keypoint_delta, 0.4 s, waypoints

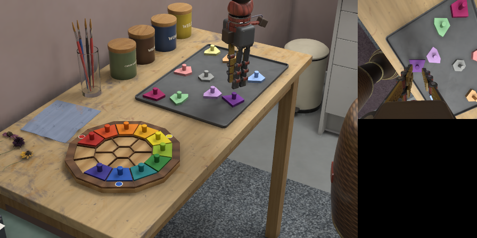R 164 789 1485, -1 100 0, -51 -1 86, 27. Base. Camera 1721, 0 53 85, 100 0 0

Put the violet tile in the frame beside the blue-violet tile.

R497546498502500500502500500 B500500500
